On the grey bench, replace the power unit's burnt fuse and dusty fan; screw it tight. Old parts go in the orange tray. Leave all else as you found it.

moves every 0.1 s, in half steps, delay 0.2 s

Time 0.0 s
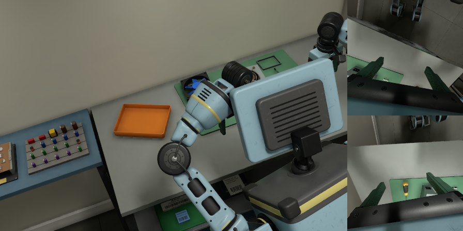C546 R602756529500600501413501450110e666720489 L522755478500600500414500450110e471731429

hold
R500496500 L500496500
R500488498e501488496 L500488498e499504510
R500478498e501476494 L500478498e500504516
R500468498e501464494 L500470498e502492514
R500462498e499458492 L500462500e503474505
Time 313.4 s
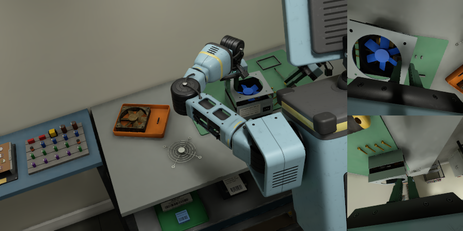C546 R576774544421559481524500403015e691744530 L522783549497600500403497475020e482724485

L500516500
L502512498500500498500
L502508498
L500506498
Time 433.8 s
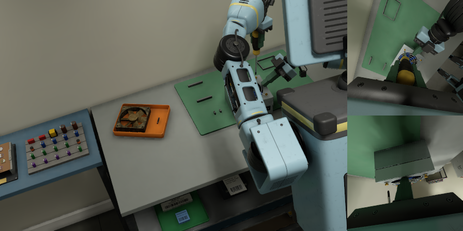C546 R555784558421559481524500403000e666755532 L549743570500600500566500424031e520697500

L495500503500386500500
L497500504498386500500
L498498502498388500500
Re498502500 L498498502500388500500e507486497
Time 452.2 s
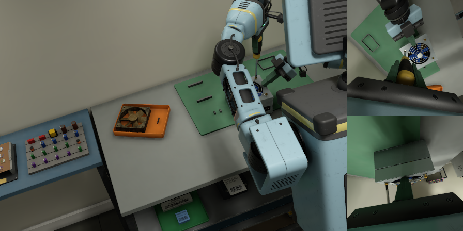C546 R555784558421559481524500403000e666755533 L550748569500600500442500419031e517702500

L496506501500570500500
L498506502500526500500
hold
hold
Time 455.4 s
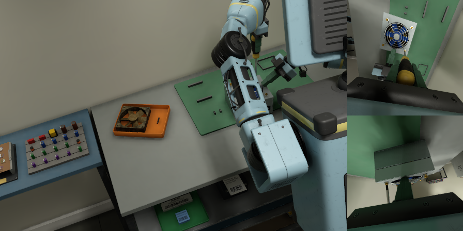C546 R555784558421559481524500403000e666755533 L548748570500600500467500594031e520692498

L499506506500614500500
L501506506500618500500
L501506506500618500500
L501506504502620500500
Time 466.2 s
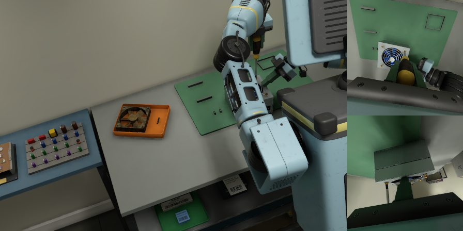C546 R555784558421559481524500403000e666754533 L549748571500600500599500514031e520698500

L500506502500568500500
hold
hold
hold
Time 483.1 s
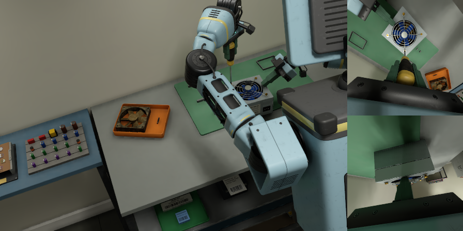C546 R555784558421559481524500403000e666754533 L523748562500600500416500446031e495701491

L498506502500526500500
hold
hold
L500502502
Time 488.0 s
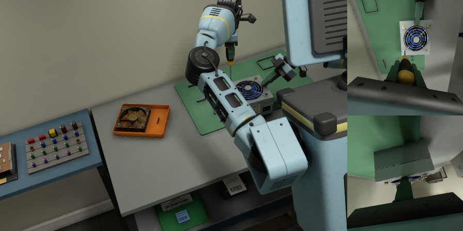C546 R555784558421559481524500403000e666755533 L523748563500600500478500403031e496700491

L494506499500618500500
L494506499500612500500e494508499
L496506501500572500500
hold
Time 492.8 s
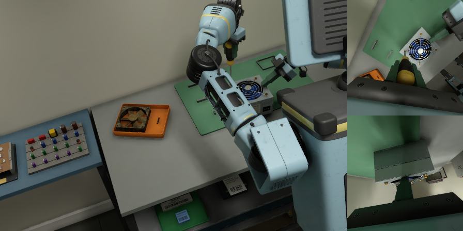C546 R555784558421559481524500403000e666755533 L523748564499600500561500421031e498698492

L498506498500620500500
L498506498502620500500e490506497
L496506497502620500500
L496506499500620500500
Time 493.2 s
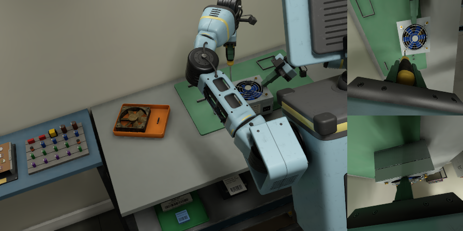C546 R555784558421559481524500403000e666755533 L523748563500600500477500403031e496700492

L494506501500620500500
L496506501500610500500
L496506501500570500500
hold
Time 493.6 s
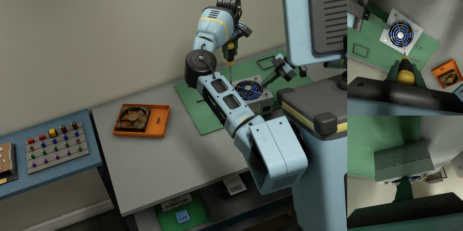C546 R555784558421559481524500403000e666754533 L523748562500600500410500455031e495702491

hold
L500506502500502500500
hold
hold
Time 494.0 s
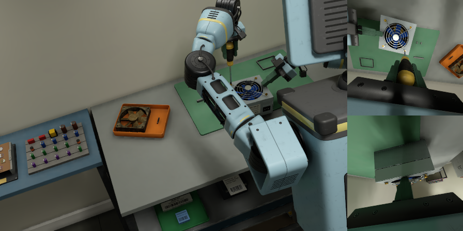C546 R555784558421559481524500403000e666754533 L522748562500600500403500475031e494703491

L500500502
L500496502500492500500
L502496502500450500500e504488501
L504496503500406500500
L503498505500388500500
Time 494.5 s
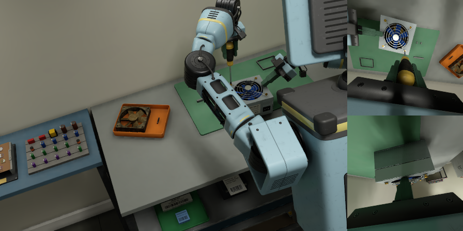C546 R555784558421559481524500403000e666754533 L522748562500600500405500468031e495702491

L503500507500384500500
L501502506498382500500
L501500506498382498500e508488501
L501500506500384498500
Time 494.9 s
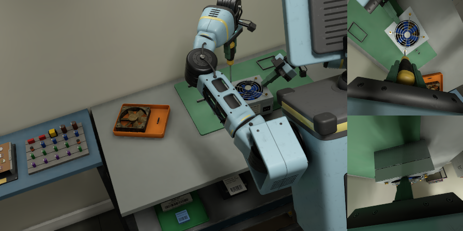C546 R555784558421559481524500403000e666754533 L523747563500600500450500413031e496700491

L499500506500382500500
L497502506500382500500
L497500506500382500500
L497500506500382500500
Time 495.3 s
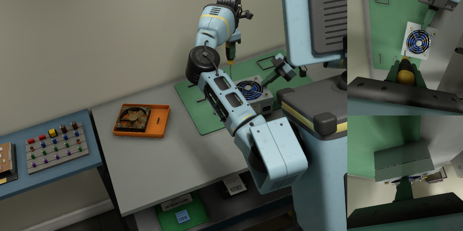C546 R555784558421559481524500403000e666754533 L523747563500600500536500407031e497699492

L495500503500382500500e506486501
Re498506498 L495500503500382500500
L495500503500382500500
Re498508500 L494506499498382500500e504490499
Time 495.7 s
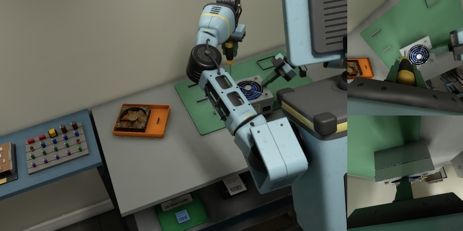C546 R555784558422559481524500403000e666754533 L523747564500600500595500468031e498697491

L494500501500382498500
L494500499498382500500
L496500497498382500500
L498500498500382500500
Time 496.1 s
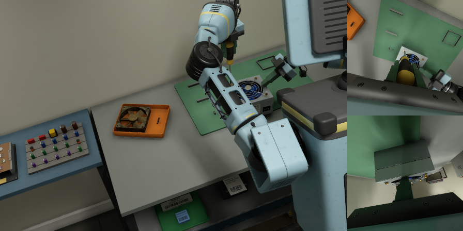C546 R555784558421559481524500403000e666755533 L521747564500600500578500563031e499694491

L498500498500384500500e505482497
L498500498498382500500
L498500498498390500500
L500506498500432500500
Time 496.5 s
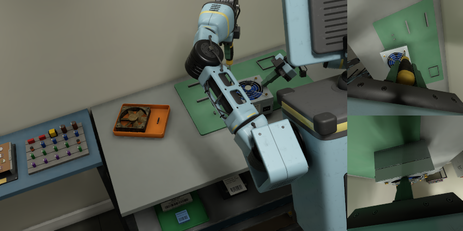C546 R555784558421559481524500403000e666755533 L521747563500600500512500599031e499691490

L500510500500484500500
L499508504500544500500
L499506506500592500500
L499506508502614500500
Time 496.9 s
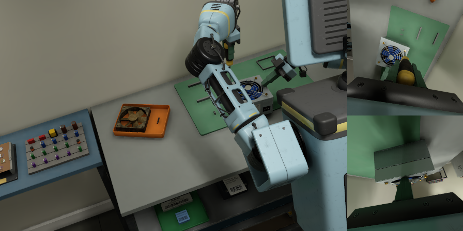C546 R555784558421559481524500403000e666755533 L521748563500600500462500593031e499690489

L499506508502620500500e495514503
L501506506500620500500e499512504
L501506506502620500500
L503506505502620500500
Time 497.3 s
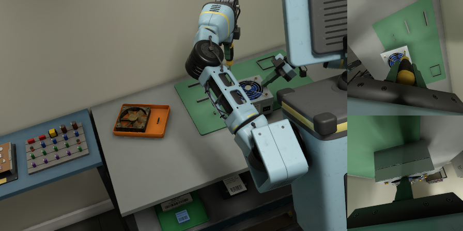C546 R555784558421559481524500403000e666755533 L521748564500600500537500593031e499693490

L503506505500618500500
L503506505500618500500
L504506503500620500500
L502506500502620498500e492508501
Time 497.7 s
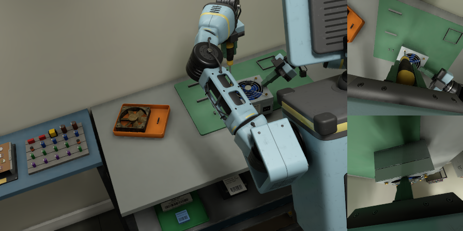C546 R555784558421559481524500403000e666755533 L522748564499600500598501519031e499696492

L502506500502620498500
L502506500500622500500
L502506500500620500500
L500506498500618500500
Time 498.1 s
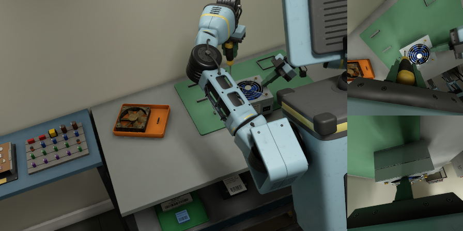C546 R555784558421559481524500403000e666755533 L523748564500600500584500445031e498698492

L498506498502620498500
L498506498502622500500e490506497
L498506498502620500500
L496506499500620500500
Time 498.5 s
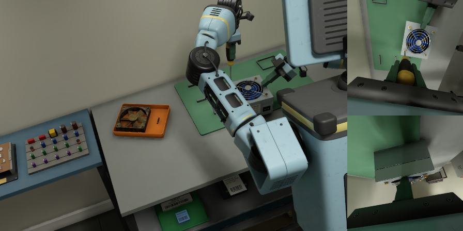C546 R555784558421559481524500403000e666755533 L523748563500600500499500400031e496700491

L494506499500618500500
L494506499500620500500
L494506499502612500500e492506499
L496506501500570500500
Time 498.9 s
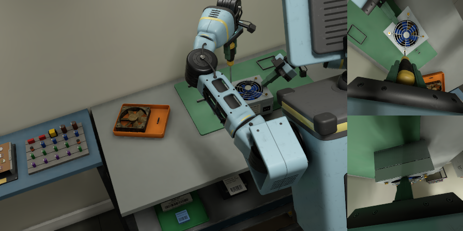C546 R555784558421559481524500403000e666755533 L523748562500600500422500438031e495702491

L498506502500526500500
hold
hold
L500500502
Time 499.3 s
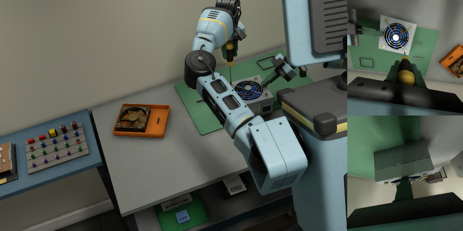C546 R555784558421559481524500403000e666755533 L522748562500600500403500475031e494702491

L500496502500492500500
L501496504500452500500
L503496505500408500500
L503500505500388500500
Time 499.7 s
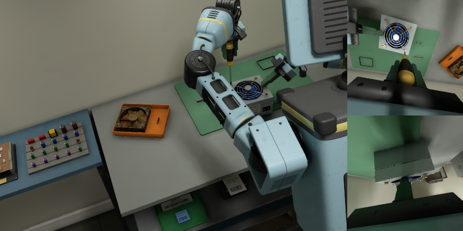C546 R555784558421559481524500403000e666755533 L522748562500600500408500460031e495702491

L503500505500382500500e506486499
L501500504498382498500
L501500506500382498500
L499502506500382500500
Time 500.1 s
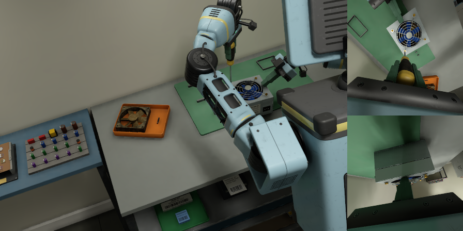C546 R555784558422559481524500403000e666755533 L523747563500600500471500404031e496700491

L499500506498384500500
L497500506498384500500
L497500506500382500500e506488501
L497500506500382500500
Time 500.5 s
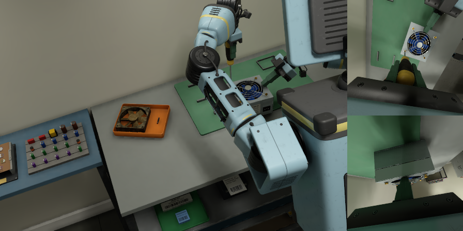C546 R555784558421559481524500403000e666755533 L523747564500600500555500416031e497699492

L495500503500382500500
L495502503500382500500
L493502503500382500500e502486498
L496500501500382500500
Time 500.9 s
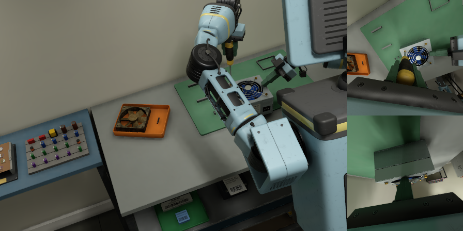C546 R555784558421559481524500403000e666755533 L522747564500600500600500490031e498697491

L496500501500382500500
L496502499498382500500
L496502499500382500500
L496502497500382500500e501482492
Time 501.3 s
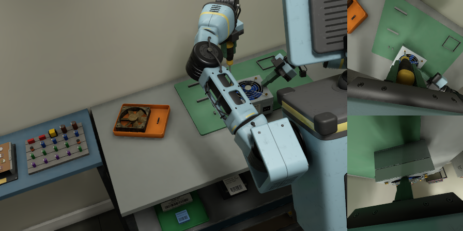C546 R555784558421559481524500403000e666755532 L521747564500600500570500571031e499694491

L498500498500384498500
L500500498500382500500
L500502498500392500500
L500506500500432500500
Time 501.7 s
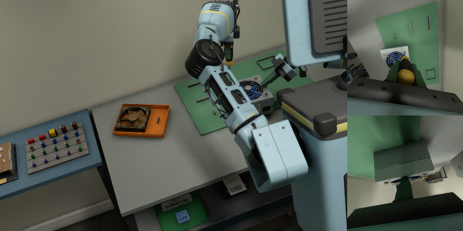C546 R555784558421559481524500403000e666755533 L521747563500600500501500600031e499691490

L500510502500482500500
L499510506502540500500
L499510506502582500500
L499510508500602500500
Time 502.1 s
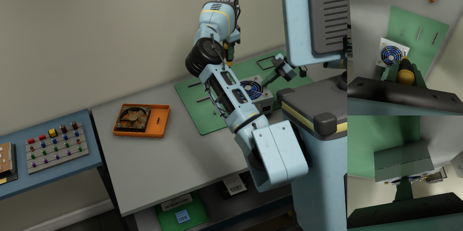C546 R555784558422559481524500403000e666755533 L521748563499600500473500596031e499690489

L499510508500606498500
L501510508500608498500e497514504
L501510506502608498500e497510506
L503510505502608500500
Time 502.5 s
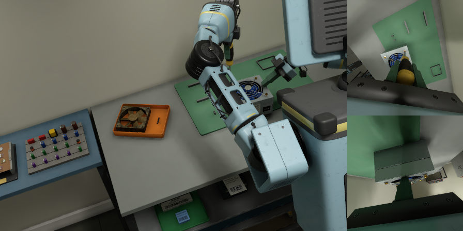C546 R555784558421559481524500403000e666755533 L521748564500600500537500593031e499693490

L503510505502606500500
L503510505500606500500
L501510504500608498500
L502510502500608498500
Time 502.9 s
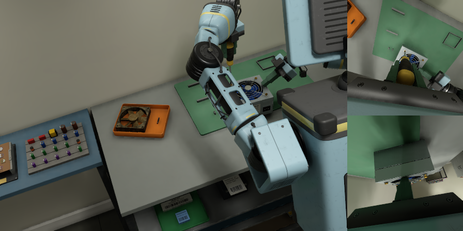C546 R555784558421559481524500403000e666755533 L522748564499600500592501539031e499695491

L502510502500598500500
L502510502500564500500
hold
hold
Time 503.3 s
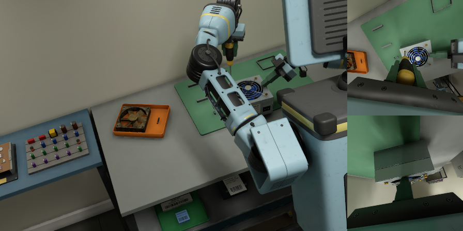C546 R555784558421559481524500403000e666755533 L523748564499600500594501465031e498697492

hold
L500510500500550500500
L502510500500598500500e494506497
L500510498500616500500e492506497
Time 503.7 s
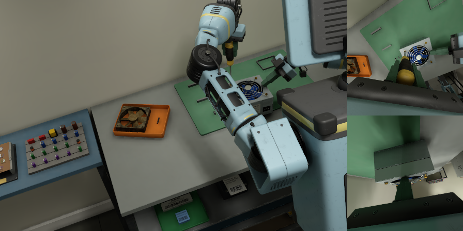C546 R555784558421559481524500403000e666755533 L523748564499600500592501460031e498698492

L500510498500618500500e492510499
L498510498500618500500e490514499
L498510498500618500500e490510497
L496510497500618500500
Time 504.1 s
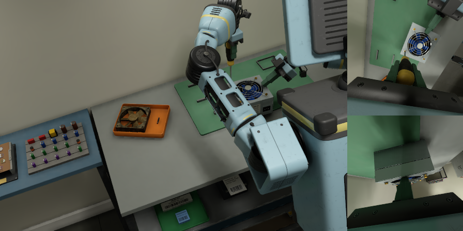C546 R555784558421559481524500403000e666755533 L523748563500600500520500402031e497699491

L496510499500612500500
L496510501500572500500
L496510501500526500500
hold
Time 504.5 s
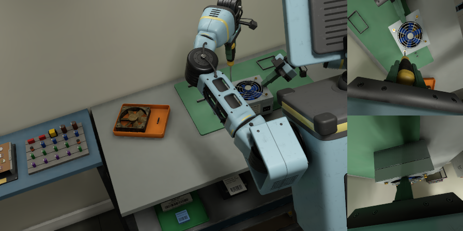C546 R555784558421559481524500403000e666755533 L523748562500600500450500414031e496700491

hold
L497504504
L497498504500494500500
L499496504500456500500
L499496504500414500500
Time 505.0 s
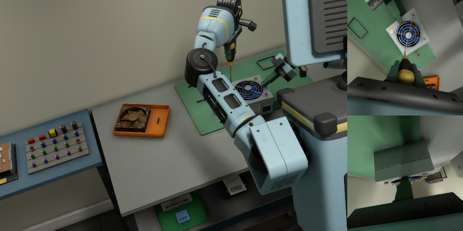C546 R555784558421559481524500403000e666755533 L523748562500600500449500414031e496700491

L501498506500394502500
L501500506500390500500
L499502506500390500500e506486499
L497502506498390500500
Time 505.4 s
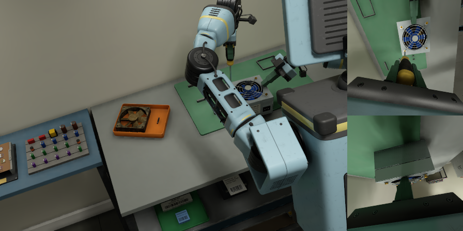C546 R555784558422559481524500403000e666755533 L523747563500600500509500400031e497699491

L497500506500392500500
L497500506500392500500
L495500503500390500500
L496502501498390500500
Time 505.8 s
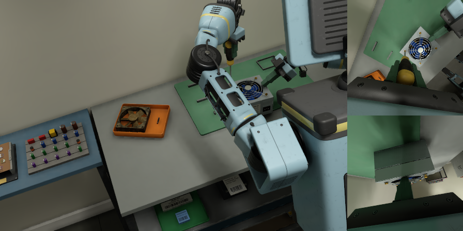C546 R555784558421559481524500403000e666755533 L523747564500600500572500431031e498697492

L496502501498390500500
L494500501500390500500
L494500501500390500500e501484494
L496500499500390500500
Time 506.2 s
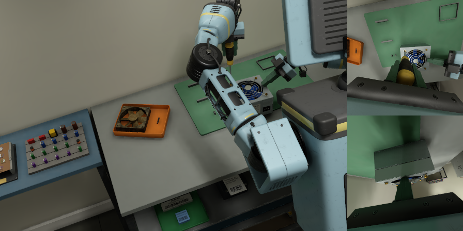C546 R555784558421559481524500403000e666755533 L522747564500600500600500507031e499696491

L498500500500390500500
L496506497498400500500
L498504500500436498500
L500510502500484500500
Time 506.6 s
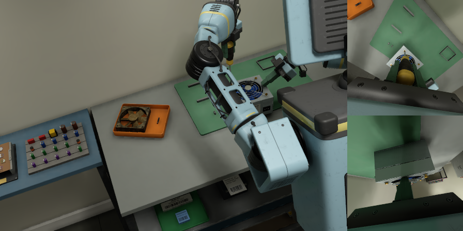C546 R555784558421559481524500403000e666754532 L521747564499600500555500584031e499693490

L501510504500544500500
L501508504500590500500
L503508505500610498500
L503508505500616498500
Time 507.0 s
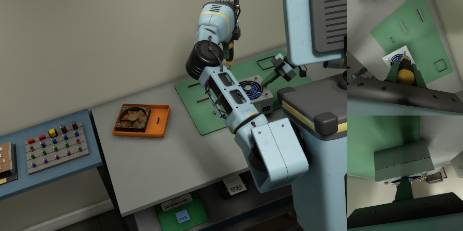C546 R555784558422559481524500403000e666754532 L521748564499600500551501586031e499693491

L504508503500616498500e495510503
L504508503500614500500e496508501
L504508501500614500500e496508499
L502508500500608500500
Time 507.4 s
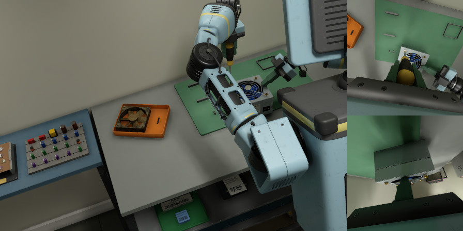C546 R555784558421559481524500403000e666755532 L522748564500600500598500521031e499696491

L500508502500570498500
L500508502
L500508502500506500500
hold
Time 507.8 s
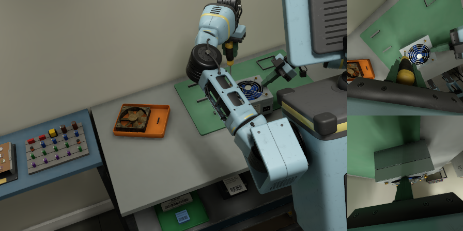C546 R555784558421559481524500403000e666755533 L523748564500600500587500451031e498697491

hold
hold
L500508500500548500500
L502508500500594500500
